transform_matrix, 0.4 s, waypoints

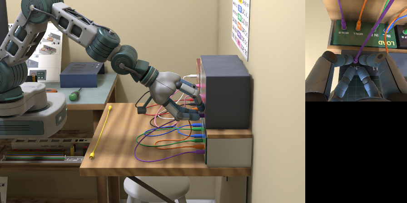R 642 -262 148, 80 4 -59, 36 75 55, 22, tips 0 -23 157, 22 0 157, 0 17 155, -16 0 155. Base. Camera 565 -1698 604, -4 96 -29, 100 3 -2
matrix: -0.471 0.364 0.804 0.642 0.655 0.755 0.042 -0.262 -0.591 0.546 -0.594 0.148; gripper: 0.022; thumb: 0.000 -0.023 0.157; index: 0.022 0.000 0.157; middle: 0.000 0.017 0.155; ring: -0.016 0.000 0.155
base: 0.000 0.000 0.000

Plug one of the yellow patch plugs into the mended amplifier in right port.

matrix: -0.466 0.365 0.806 0.616 0.656 0.754 0.038 -0.262 -0.594 0.546 -0.591 0.176; gripper: 0.033; thumb: 0.000 -0.024 0.158; index: 0.024 0.000 0.158; middle: 0.000 0.028 0.158; ring: -0.029 0.000 0.159
